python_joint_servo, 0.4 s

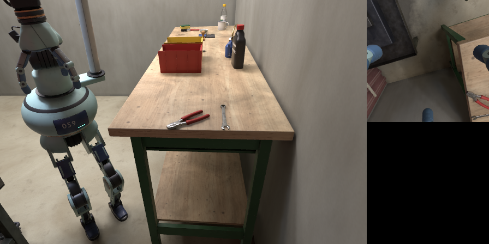R joints 9 1 103 3 68 -98, 397 -56 223, 0 2 -100, 4 100 2, 128, tips 0 -72 147, 62 36 147, -62 36 147. Torso joints 262. Camera 1078 -158 446, -66 52 -53, 64 77 -4
arm.servo_j([0.161, 0.009, 1.804, 0.053, 1.183, -1.713])
arm.gripper.move(0.128)
arm.move_thumb(0.000, -0.072, 0.147)
arm.move_index(0.062, 0.036, 0.147)
arm.move_middle(-0.062, 0.036, 0.147)
torso.move(0.262)

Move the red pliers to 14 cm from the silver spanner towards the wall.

arm.servo_j([0.040, 0.077, 1.747, 0.209, 1.166, -1.417])
arm.gripper.move(0.101)
arm.move_thumb(0.000, -0.062, 0.146)
arm.move_index(0.048, 0.027, 0.147)
arm.move_middle(-0.048, 0.027, 0.147)
